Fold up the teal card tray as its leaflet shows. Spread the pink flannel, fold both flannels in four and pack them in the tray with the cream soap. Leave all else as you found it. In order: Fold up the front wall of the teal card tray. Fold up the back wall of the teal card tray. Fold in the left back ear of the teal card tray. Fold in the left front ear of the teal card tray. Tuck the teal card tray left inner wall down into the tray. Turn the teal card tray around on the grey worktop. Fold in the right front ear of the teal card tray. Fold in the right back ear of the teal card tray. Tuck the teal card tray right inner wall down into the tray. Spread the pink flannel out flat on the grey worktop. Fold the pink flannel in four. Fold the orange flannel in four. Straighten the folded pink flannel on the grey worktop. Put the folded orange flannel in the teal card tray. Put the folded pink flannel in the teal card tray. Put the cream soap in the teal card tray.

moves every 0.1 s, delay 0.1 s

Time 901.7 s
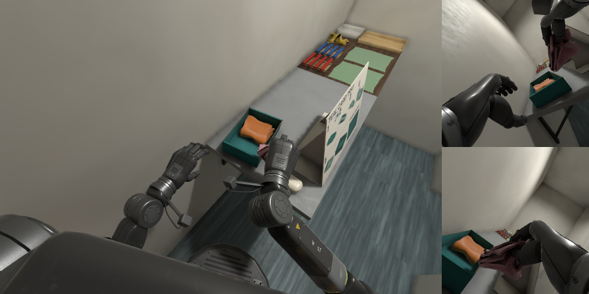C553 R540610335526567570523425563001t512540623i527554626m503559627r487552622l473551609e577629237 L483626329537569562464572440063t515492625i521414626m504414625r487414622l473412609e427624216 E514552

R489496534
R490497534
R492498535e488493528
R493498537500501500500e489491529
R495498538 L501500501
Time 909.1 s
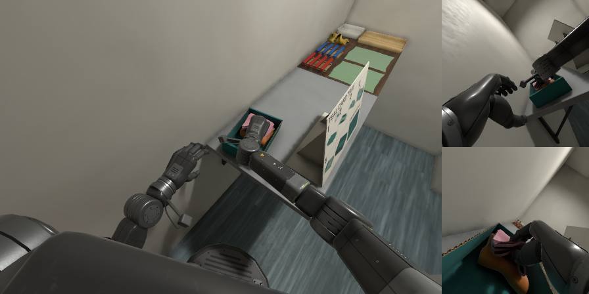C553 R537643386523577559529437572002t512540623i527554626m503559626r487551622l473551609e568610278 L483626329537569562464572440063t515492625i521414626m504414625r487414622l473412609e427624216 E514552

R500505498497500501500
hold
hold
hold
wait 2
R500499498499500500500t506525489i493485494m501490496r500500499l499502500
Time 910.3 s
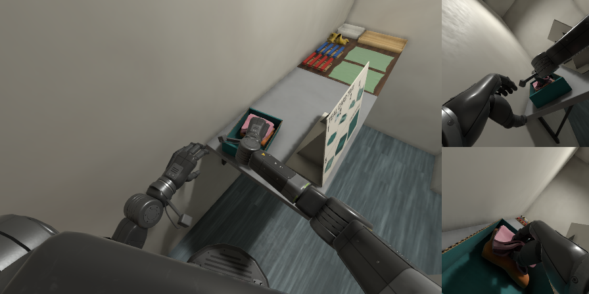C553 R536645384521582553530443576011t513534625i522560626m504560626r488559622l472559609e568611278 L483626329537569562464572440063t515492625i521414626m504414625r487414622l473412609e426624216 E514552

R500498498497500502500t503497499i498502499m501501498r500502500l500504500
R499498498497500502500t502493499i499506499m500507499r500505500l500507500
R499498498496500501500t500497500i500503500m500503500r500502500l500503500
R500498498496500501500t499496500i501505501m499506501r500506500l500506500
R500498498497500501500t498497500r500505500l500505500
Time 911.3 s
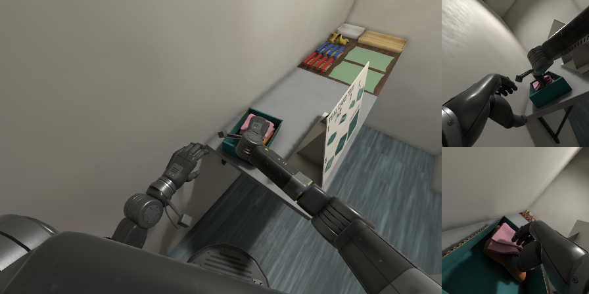C553 R535644381517588544532453582034t515522624i521572625m504572625r488572622l472574610e569610278 L483626329537569562464572440063t515492625i521414626m504414625r487414622l473412609e426624216 E514552

R500499498496500501500t500498500i500502500m500502500r500502500l500502500
R500499498496500501500t500494500i500506500m500506500r500506500l500506500
R499499498497500502500t500498500i500502500m500502500r500502500l500502500
R500498498497500502500t500493500i500506500m500506500r500506500l500506500
R500499498497500501500t500498500i500502500m500502500r500501500l500501500
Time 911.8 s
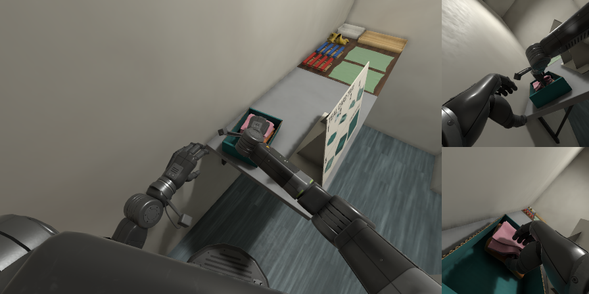C553 R534644380515591539533458585045t515517624i521577625m504577625r488578622l472580610e569610279 L483626329537569562464572440063t515492625i521414626m504414625r487414622l473412609e427624216 E514552

R500499497497500501500t500493500i500506500m500506500r500506500l500506500
R499499497497500501500t500498500i500502500m500502500r500502500l500501500
R499498498497500501500t500493500i500506500m500506500r500507500l501503500
R499498498497500501500t500498500i500502500m500502500r500502500l500501500
R499499498497500502500t500493500i500507500m500507500r500507500l500507499
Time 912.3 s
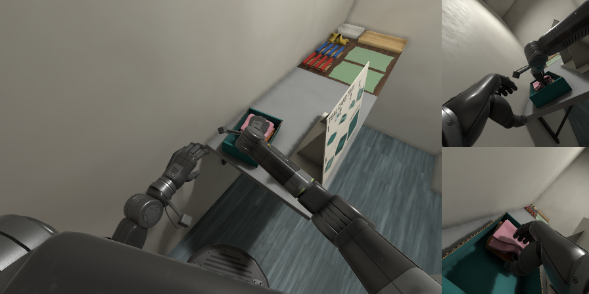C553 R533644379514593534534463587059t515510624i521584625m504584625r488585622l473585610e569610279 L483626329537569562464572440063t515492625i521414626m504414625r487414622l473412609e426624216 E514552

R500499498497500501500e502497502
Rr500504500e502497502
R501499499
hold
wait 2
R499495497498501501500t500501500i500499500m500499500r500499500
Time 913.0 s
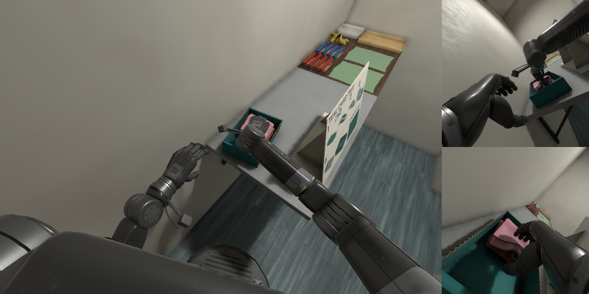C553 R533643378513594531534466588070t515504624i521589625m504589625r488590622l473591608e569609280 L483626329537569562464572440063t515492625i521414626m504414625r487414622l473412609e426624216 E514552

R497491493497502502500i500498500m500498500l500499500
R495489492496503502500t500505500m500499500
R496493492496503502500t500501500m500499500r500499500l500499500
R497496493495502502500t500504500i500498500m500499500r500499500
R498499493494501503500t500501500i500499500r500498500
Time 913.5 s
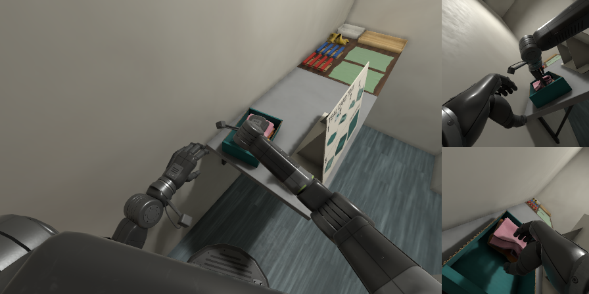C553 R531640374511596526538472588066t515507624i521588625m504588625r488589622l474587610e568609280 L483626329537569562464572440063t515492625i521414626m504414625r487414622l473412609e427624216 E514552

R498501495494501503500t500499500r500499500l499504499
R499502497494501503500t500499500
R500503498495501502500t500499500l499503499
R502504499
R503505499498500501500
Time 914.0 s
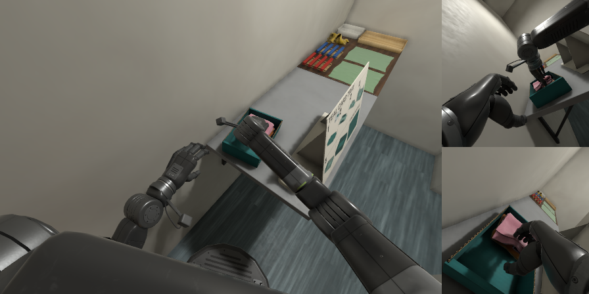C553 R530641372507598516541482589065t515507624i521587625m504587625r488588622l473590609e567608281 L483626329537569562464572440063t515492625i521414626m504414625r487414622l473412609e426624216 E514552

R503506499498500501500
R503505499497500501500
R503505499497500501500
R504504499
R504503498
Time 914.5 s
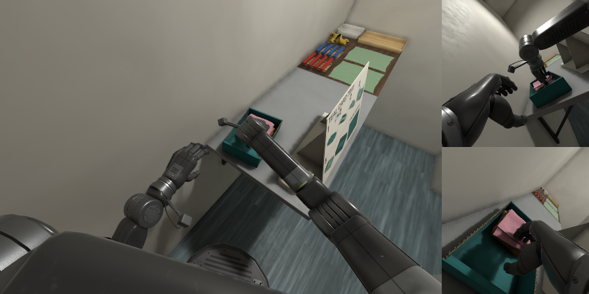C553 R531644371506599512541486590065t515507624i521587625m504587625r488588622l473590609e567608280 L483626329537569562464572440063t515492625i521414626m504414625r487414622l473412609e426624216 E514552

R505502497
R505501497499500501500
R505501498
R505500498t500499500
R504499499499501500500
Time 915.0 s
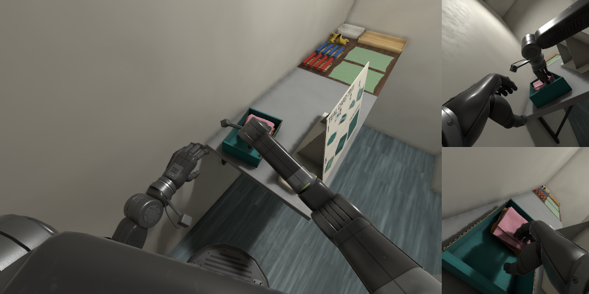C553 R533645370505599511541488590065t515507624i521587625m504587625r488588622l473590609e569609279 L483626329537569562464572440063t515492625i521414626m504414625r487414622l473412609e426624216 E514552

R502497499i500501500
R501494500
R501491499
R501487499499501501500
R500485499m500501500r500501500e503494505
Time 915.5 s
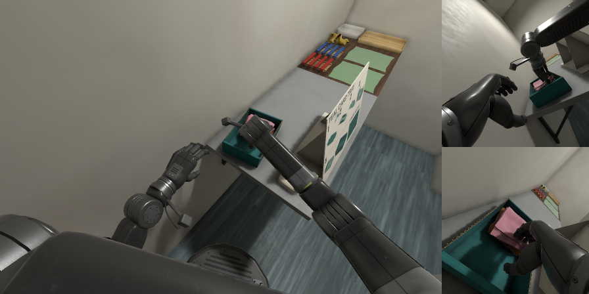C553 R534643370505599510542488590066t515507624i521587625m504587625r488588622l473590609e569609280 L483626329537569562464572440063t515492625i521414626m504414625r487414622l473412609e426624216 E514552

R500483499
R500484499
R500489499
R500494500
hold
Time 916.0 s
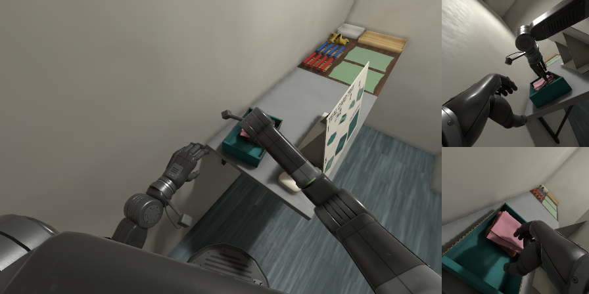C553 R534636369504599510543489590066t515507624i521587625m504588625r488588622l473590609e570607281 L483626329537569562464572440063t515492625i521414626m504414625r487414622l473412609e426624216 E514552

hold
hold
R503497494500502500500t500498500i500501500r500501500l500501500
R506495488500503500500t500497500i500503500m500502500r500503500l500503499
R510493480500504500500
R513492475499505500500t500498500m500502500
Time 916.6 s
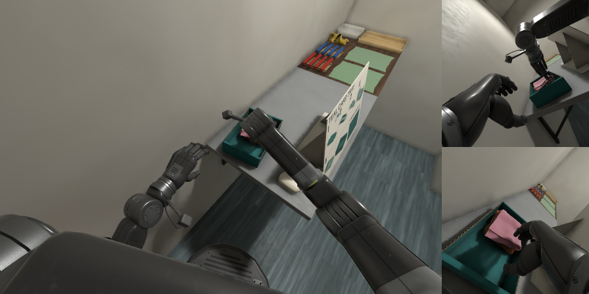C553 R535635366505599510545489589069t515505624i521589626m504589625r488590622l473592608e571607280 L483626329537569562464572440063t515492625i521414626m504414625r487414622l473412609e427624216 E514552

R515495472499506500500i500501500
R515498472498507501500m500501500
R515503471497507502500
R515505471497507502500
R515508471497507502500e513509483
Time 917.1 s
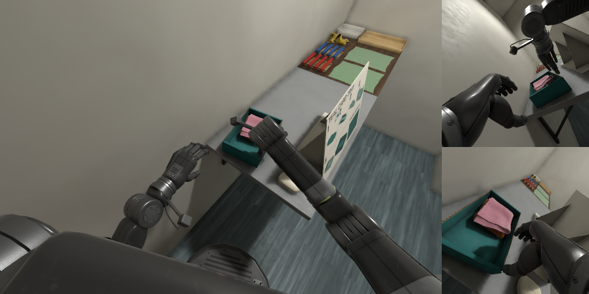C553 R542634352504600507554492584072t515503624i521591626m504591625r488591622l473591609e577612274 L483626329537569562464572440063t515492625i521414626m504414625r487414622l473412609e426624216 E514552

R516508472497508502500
R517509473497508502500
R518510474496507502500
R519510476496506502500
R520511477497504502500
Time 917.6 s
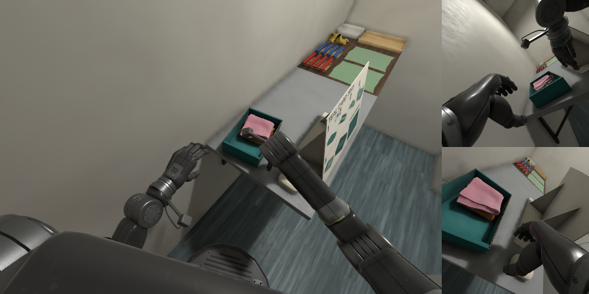C553 R550638339501600502564498577072t515503624i521591626m504591625r488591622l473591609e583617264 L483626329537569562464572440063t515492625i521414626m504414625r487414622l473412609e426624216 E514552

R521512478498504502500
R521513479497503502500
R518511483
R514508489498502501500
R508505494
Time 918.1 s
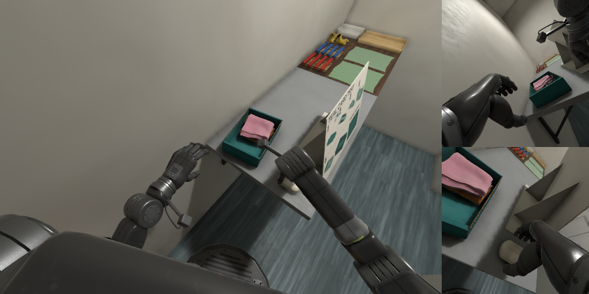C553 R559644329498600498568503573072t515503624i521591626m504591625r488591622l473591609e589619254 L483626329537569562464572440063t515492625i521414626m504414625r487414622l473412609e426624216 E514552

hold
hold
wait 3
R500499502
hold
hold
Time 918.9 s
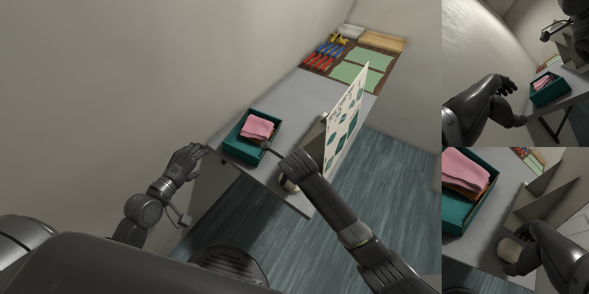C553 R560645328497600497569504572072t515503624i521591626m504591625r488591622l473591609e590620252 L483626329537569562464572440063t515492625i521414626m504414625r487414622l473412609e426624216 E514552

hold
R502502501
R504504501499499501500
R506506501499498501500e507497497
R506507501499498501500
R505509501499499501500
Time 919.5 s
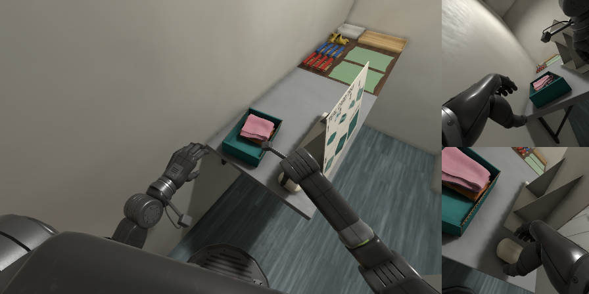C553 R561646328497600496568505573072t515503624i521591626m504591625r488591622l473591609e592619251 L483626329537569562464572440063t515492625i521414626m504414625r487414622l473412609e426624216 E514552

R503511500
R502511500499500501500
R501511500
R501509500
R501507500
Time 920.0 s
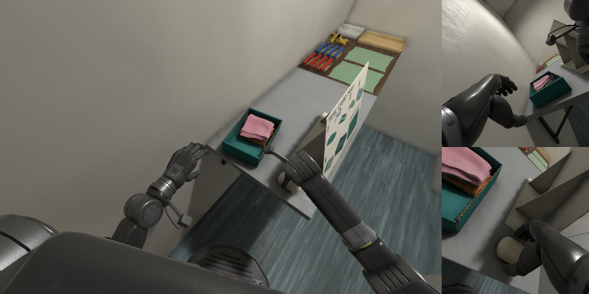C553 R563651328495600495567507573072t515503624i521591626m504591625r488591622l473591609e593620249 L483626329537569562464572440063t515492625i521414626m504414625r487414622l473412609e426624216 E514552

hold
hold
R500500501
Rt500505500i500496500m500495500r500495500l499495501
Rl499495501
Ri500496500m500495500l500496500
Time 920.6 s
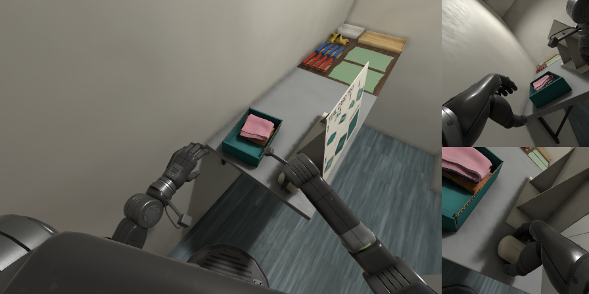C553 R563653328495600495567507573071t515504624i521590626m504590625r488590622l473590609e593620248 L483626329537569562464572440063t515492625i521414626m504414625r487414622l473412609e426624216 E514552

Rt500504500i500495500m500495500r500495500l500501499
Rt500504500m500495500r500495500l499503498
Rt500504500i500495500m500495500r500495500
Rt500504500i500495500m500495500r500495500l499508498
Rt500504500i500495500m500495500r500495500
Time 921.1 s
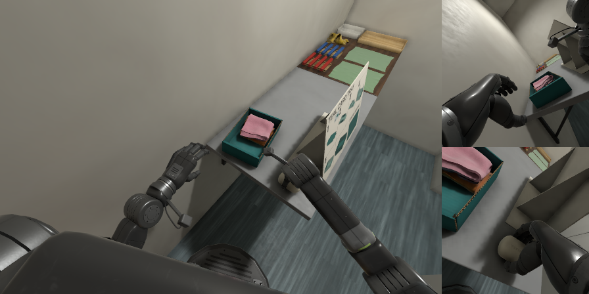C553 R563653328495600495567507573056t515511624i521583626m504582625r488582622l473582611e592620248 L483626329537569562464572440063t515492625i521414626m504414625r487414622l473412609e426624216 E514552

Rt500499500i500495500m501500500r500495500
Rt500504500i500499500m500499500r500496500
Rt501512499i500497499m500498499r500499500
Rt501519498i500494499m500496499r500498500
Rt501519498i500492499m500496499
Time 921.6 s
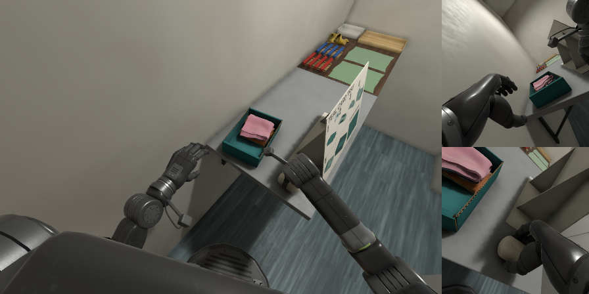C553 R563653328495600495567507573053t515511625i521579625m504580625r488577622l473590609e592620248 L483626329537569562464572440063t515492625i521414626m504414625r487414622l473412609e426624216 E514552

Rt500518498i500490499m500493499r500497499l500499500
hold
hold
R500496500t500517497l500498500
R499492500500499499500
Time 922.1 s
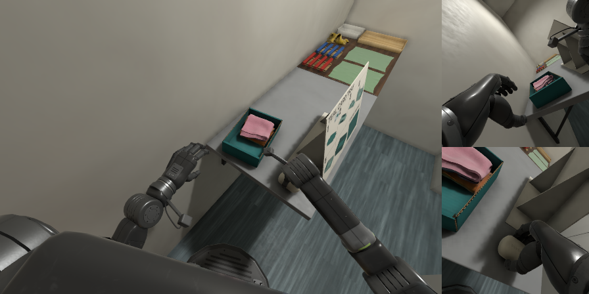C553 R563653328495600495567507573050t516514625i521579625m504579625r487577622l473589609e592620248 L483626329537569562464572440063t515492625i521414626m504414625r487414622l473412609e426624216 E514552

R497487502501499499500
R495484504501499499500
R493481505501499499500t499517498l500499500
R493481506501499498500
R490481508502498498500
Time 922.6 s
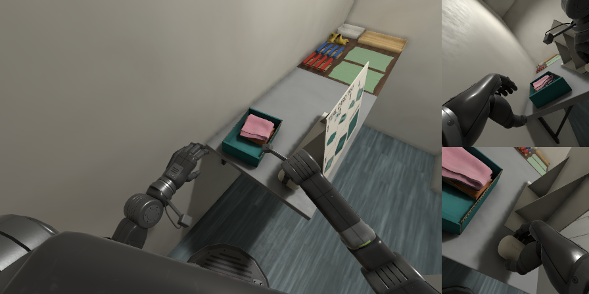C553 R561647329497600496567505574050t515514624i521579625m504579625r487577621l473587609e592619251 L483626329537569562464572440063t515492625i521414626m504414625r487414622l473412609e426624216 E514552

R488480511503497498500l500499500
R485480514503497498500e493494520
R483480517503497498500
R481484519502497498500l500499500
R481488520502496498500
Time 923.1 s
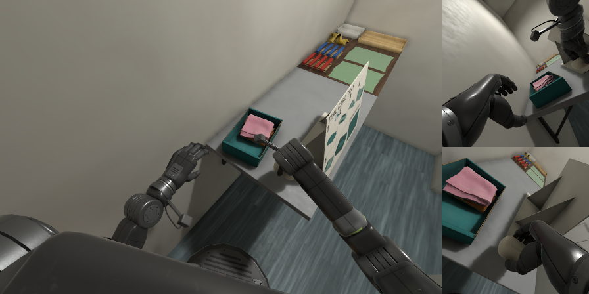C553 R555638334500600501563499577050t515513624i521579625m504579625r487577621l473585609e588617259 L483626329537569562464572440063t515492625i521414626m504414625r487414622l473412609e426624216 E514552

R482493521501496499500
R483495522500496500500
R484496524499497501500l500499500
R485497526498497502500
R486498528499496502500
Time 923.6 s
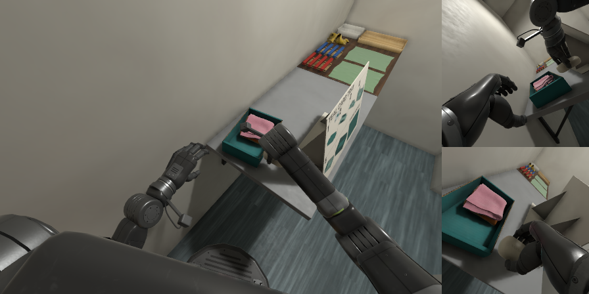C553 R546634344502600502559498581050t515513624i521579625m504579625r487577621l473584609e581614269 L483626329537569562464572440063t515492625i521414626m504414625r487414622l473412609e426624216 E514552

R486498527499496501500
R485498525499496501500
R485498523499497501500
R485499521499498501500
R484500518499498501500
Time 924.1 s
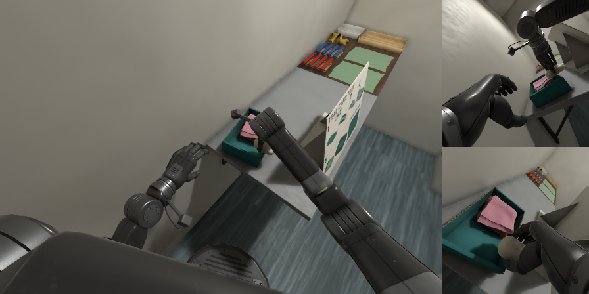C553 R539633357499600499554501584050t515513624i521579625m504579625r487577621l473583609e573610278 L483626329537569562464572440063t515492625i521414626m504414625r487414622l473412609e426624216 E514552

R483502515498499501500e486490513
R484504513498499502500
R484505512498500502500
R485506510e488491509
R486506508499500501500e492490509
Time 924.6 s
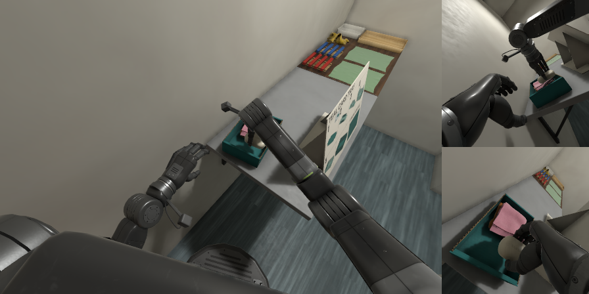C553 R531635363498600496552505585050t515513624i521579625m504579625r487577621l473583609e566605284 L483626329537569562464572440063t515492625i521414626m504414625r487414622l473412609e427624216 E514552

R491504505e497491507
R495503502
hold
hold
hold
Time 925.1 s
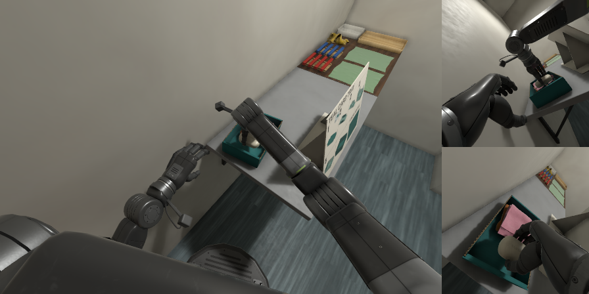C553 R526638366497600494552507585050t515513624i521579625m504579625r487577621l473583609e563602286 L483626329537569562464572440063t515492625i521414626m504414625r487414622l473412609e426624216 E514552

hold
hold
hold
R501499499
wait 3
R501503500
R501507500e504498501
R501513499t499518497i499491499m501494499r501498500l500499500e506497502
R501515500e505499501
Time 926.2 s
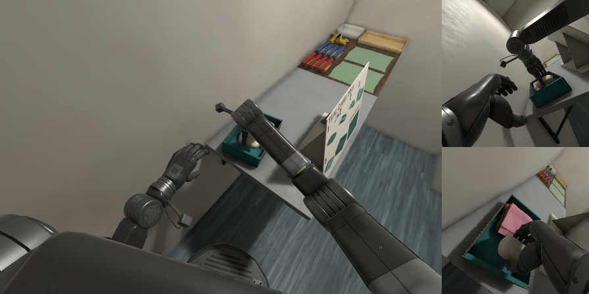C553 R526638366496600494552507585050t515513624i521579625m504579625r487577621l473583609e564603286 L483626329537569562464572440063t515492625i521414626m504414625r487414622l473412609e426624216 E514552

R501517499
R501515499
R501513499t502519498i500489499m500493499r500498500l500499500
R500511500
R500511500
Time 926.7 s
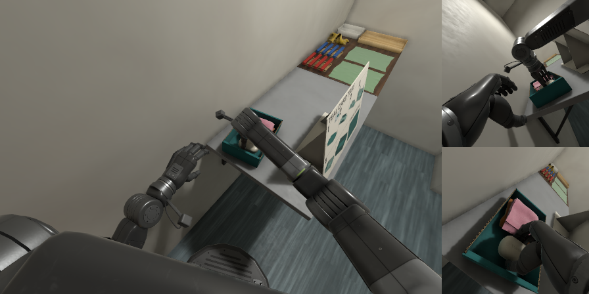C553 R526646366496600494552507585050t514514624i521579625m504579626r488578622l473582609e565603285 L483626329537570562464572440063t515492625i521414626m504414625r487414622l473412609e427624216 E514552

R500509500
R501508500
R501507500
R501505500
R500503500
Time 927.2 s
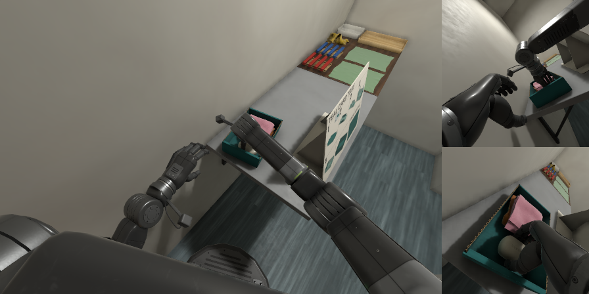C553 R526651366497600494552507585050t515514625i521579626m504579626r488578622l473582609e564605284 L483626329537569562464572440063t515492625i521414626m504414625r487414622l473412609e427624216 E514552

hold
hold
R501500500
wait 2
Rt501517497i500490498
Rt500509499i500496500m500498499r500501500l500501500
Rt500500499i500502500m500503500r500505500l500503500
Rt500497500i500504500m500504500r500506500l500504500
Rt500497500i500504500m500504500
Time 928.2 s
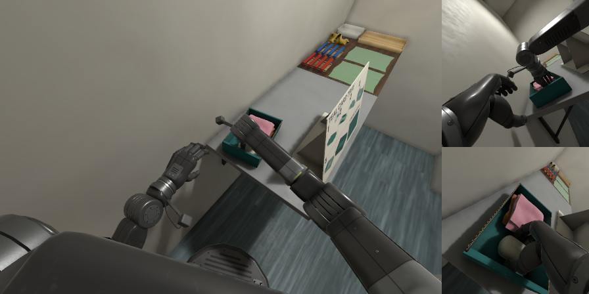C553 R526652366497600494552506585051t515513625i521580626m504580626r488579622l473583609e564605284 L483626329537569562464572440063t515492625i521414626m504414625r487414622l473412609e427624216 E514552

Rt500496500m500503499
hold
Rt499496500
hold
R500498499
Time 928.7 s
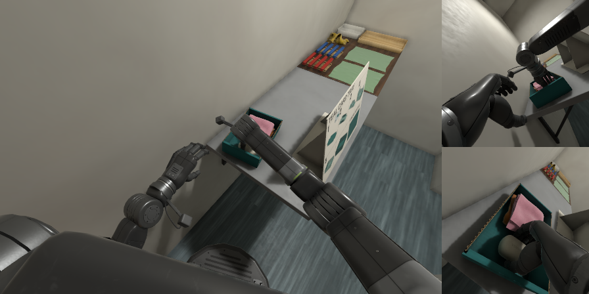C553 R526652366497600494552507585057t515511624i521584626m504584625r488584622l473586609e564605284 L483626329537569562464572440063t515492625i521414626m504414625r487414622l473412609e426624216 E514552

R501495499
R501492500
R501490500m499500501
R501489500
R501487500m500499500
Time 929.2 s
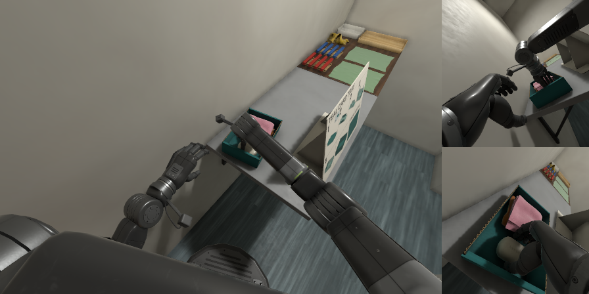C553 R526650366496600494552507585059t515509625i521584626m504584625r488584622l473586609e564604285 L483626329537569562464572440063t515492625i521414626m504414625r487414622l473412609e426624216 E514552

R501486500
R500485500
R501484499501500499500t501501500
R500482499
R501481498501500499500t500502500
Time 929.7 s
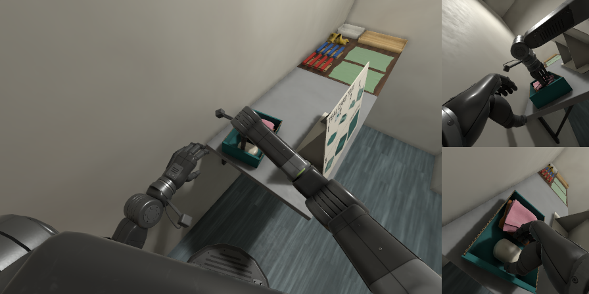C553 R526643366497600495552506585060t515509625i521584626m504583625r488584622l473586609e565603286 L483626329537569562464572440063t515492625i521414626m504414625r487414622l473412609e427624216 E514552

R501482498501500499500t500501500e505494504
R501485498
R500489498501500500500
hold
R501498500
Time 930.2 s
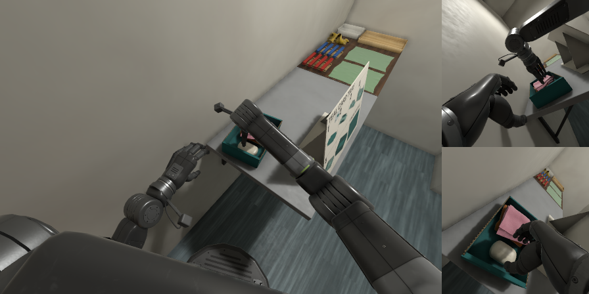C553 R526636365498600497552504585058t515510625i521584626m504583625r488584622l473586609e567601287 L483626329537569562464572440063t515492625i521414626m504414625r487414622l473412609e426624216 E514552

hold
hold
R503496496502500499500t500499500m500501500r500501500l500501500
R505491492504499497500t500497500i500503500m500503500r500503500
R509486485506498496500l500500501
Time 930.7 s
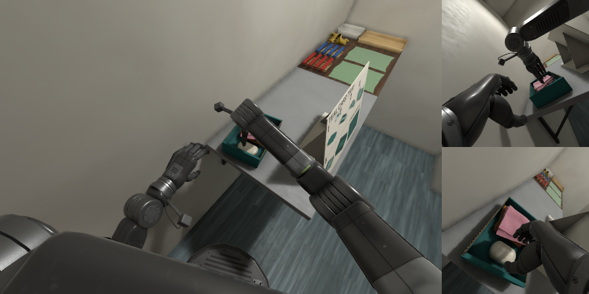C553 R526635365498600498552503585058t515510625i521584626m504583625r488584622l473586609e567601287 L483626329537569562464572440063t515492625i521414626m504414625r487414622l473412609e427624216 E514552

R511484480508497495500t500497500i500503500m500503501r500503500l500503500
R512485476509497495500t500497500i500503500m500503501r500503500l500504499
R513487474509497495500t500497500i500503500m500503500r500503500l500504499
R514488473509497495500t500497500i500503500m500503500r500503500l500503499
R513491471509497495500t500497500i500503500m500503500r500503500l500503499
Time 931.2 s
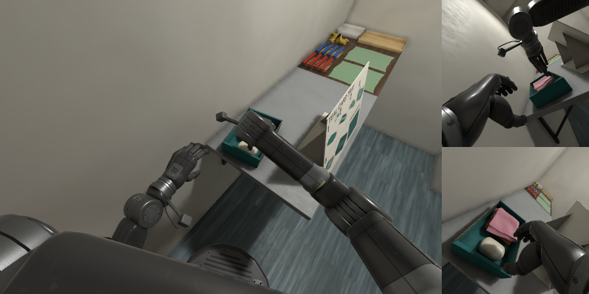C553 R532628356506599511548487587068t515506625i521588626m504588626r488589622l473591609e577605281 L483626329537569562464572440063t515492625i521414626m504414625r487414622l473412609e426624216 E514552

R513492469509498495500t500497500i500503500m500503500r500503500l500502499e525505482
R513493468508498496500t500497500i500503500m500503500r500503500l500502499
R514493467508498496500t500497500i500503500m500503500r500503500l500503499
R513495465508498496500t500496500i500503500m500504500r500504500
R513497466508498495500i500503500l499505498
